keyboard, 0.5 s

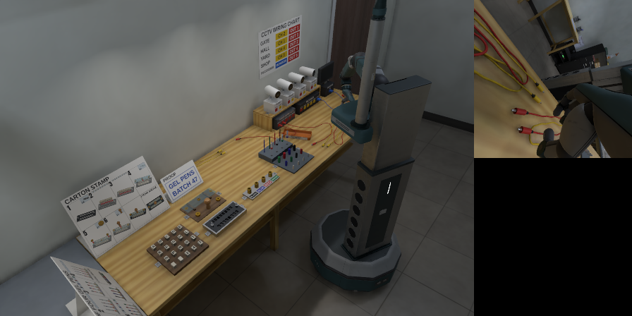R 647 1169 2058, -40 89 -22, 47 0 -88, 16, tips 17 25 106, 17 68 107, 7 43 74. Base. Camera 1243, -4 59 81, 100 6 0

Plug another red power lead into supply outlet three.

> a15 f30 s9 q2 x1 thumb 0 2 -1
